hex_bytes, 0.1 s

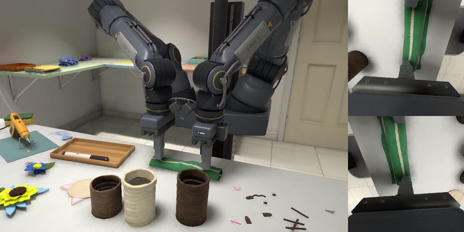R -38 327 644, 0 100 0, -40 0 -92, 0. L 86 327 590, 0 100 0, 40 0 92, 0. Base. Camera 1105, 0 32 95, 100 -1 0

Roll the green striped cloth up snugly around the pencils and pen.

7FA7D07FE800800800FFF8048347FE800800800FFF800800800
